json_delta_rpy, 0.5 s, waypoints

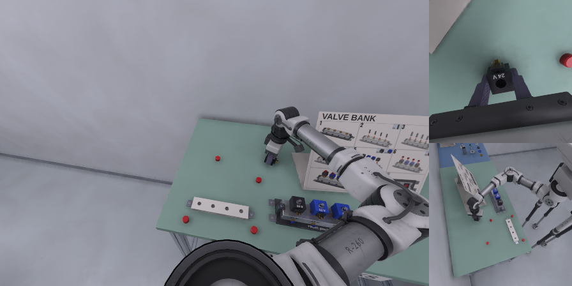R 763 -137 22, -1 0 -100, -92 40 1, 37. Base. Camera 249 15 615, 68 13 -72, 19 -98 0

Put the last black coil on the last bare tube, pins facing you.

{"arm": {"position": {"x": -83.7, "y": -6.7, "z": 84.6}, "rotation": {"roll": -0.2, "pitch": -0.2, "yaw": -19.1}, "grip": 0.25}, "base": {"forward": -0.2, "left": -0.4, "turn_left": 0.0}}
